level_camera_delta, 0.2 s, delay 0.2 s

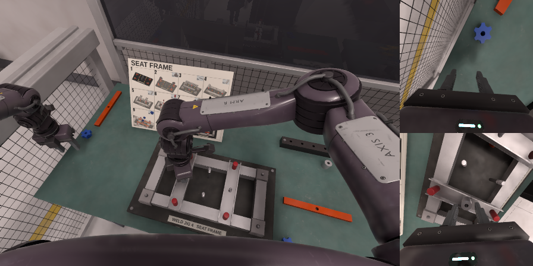R -56 623 256, 0 100 0, 26 0 -97, 39. L -514 669 381, 0 100 1, 98 0 18, 47. Base. Head 3 56. Camera 714, 0 83 56, 100 0 0

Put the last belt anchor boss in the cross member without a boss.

R553484507500500500513 L500500500 B500500500
